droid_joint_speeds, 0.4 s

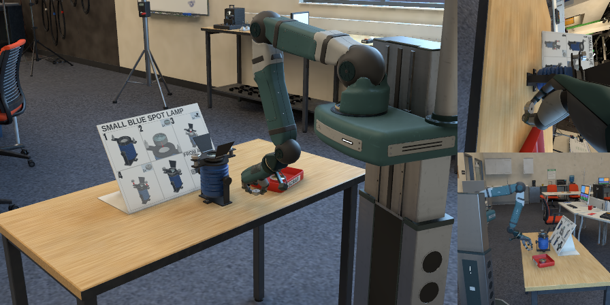R joints 71 71 129 -70 -50, 177 -385 48, -32 -49 -81, 84 -54 0, 11, tips 15 28 124, 15 65 125, 7 43 65. Torso joints 815. Base. Camera 846 1191 745, -33 -89 -31, -94 35 -2

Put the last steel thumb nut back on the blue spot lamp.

[0.00, -0.73, 0.39, 0.34, 0.00, 1.00, 0.000, 0.000, 0.000, 0.002, -0.006, -0.001, 0.000, 0.003, -0.002, 0.000, 0.000, 0.000, 0.000]
